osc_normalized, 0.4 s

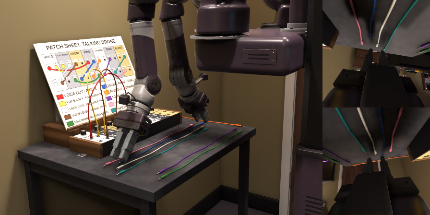R 339 -203 41, 1 -61 -79, 100 1 0, 25. L 339 242 40, 0 62 -79, -100 0 0, 22. Base. Camera -342 953 409, 58 -78 -24, -80 -59 -3

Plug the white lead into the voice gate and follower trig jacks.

[-0.001, 0.000, -0.134, 0.006, -0.010, -0.013, 0.70, 0.005, -0.001, -0.131, 0.000, 0.000, 0.000, 0.70, 0.000, 0.000, 0.000]
